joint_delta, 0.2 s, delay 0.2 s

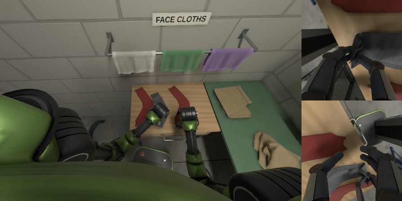R joints -20 -11 125 -15 -87 -151, 386 -127 883, -17 3 -98, -96 20 17, 40, tips 0 -29 145, 12 28 146, -12 28 146. L joints -36 -5 114 -8 -88 -158, 354 24 853, -30 7 -95, 93 -21 -31, 0, tips 0 9 145, 12 -5 147, -12 -4 148. Torso joints 648. Base. Head 14 60. Camera 97 16 1637, 48 12 -87, 24 -97 0

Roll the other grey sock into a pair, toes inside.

R500500501500500500499t500500500i500500500m500501500 L547623335571373462500t500472484i500523487m500524486 B500500500
